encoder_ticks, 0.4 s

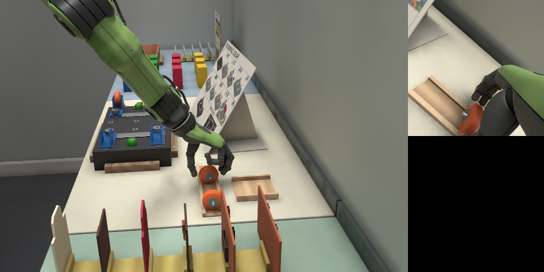R joints -40 50 69 -26 102, 149 -620 43, -1 0 -100, 39 -92 0, 57, tips 15 11 124, 24 82 125, 6 83 126, -10 40 66. Torso joints 886. Base. Camera -839 -790 566, 90 16 -39, 17 -99 -3
1591,2621,2838,1757,3205,57,15,11,124,24,82,125,6,83,126,-10,40,66,886,0,0,2048

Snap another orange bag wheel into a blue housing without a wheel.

1590,2621,2838,1757,3206,44,15,18,125,24,75,125,6,76,125,-10,41,65,886,0,0,2048
